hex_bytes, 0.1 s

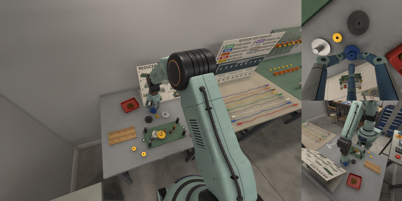R 20 667 515, 1 100 -1, -74 1 68, 29, tips 0 -23 147, 20 11 146, -20 11 146. Base. Camera 715, 0 76 65, 100 0 0

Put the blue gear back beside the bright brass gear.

7FC80784A800800800CDF8008218007E67F28008177F57FD800800800
